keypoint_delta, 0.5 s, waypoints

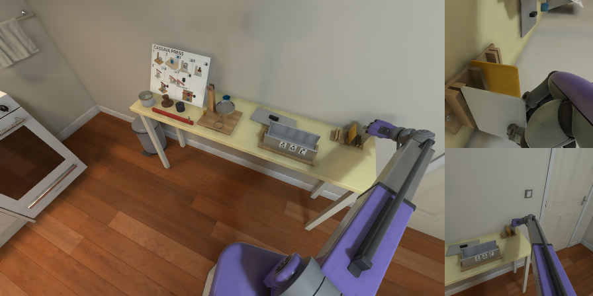R 757 712 646, 36 65 67, -88 0 48, 0, tips 15 42 121, 24 55 121, 6 56 122, -8 29 69, -16 30 60. Base. Head 16 53. Camera 818, 0 80 60, 100 0 0

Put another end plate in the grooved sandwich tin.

R499458500t502513494i498493498m499493497r500500495l500501499 B500500500
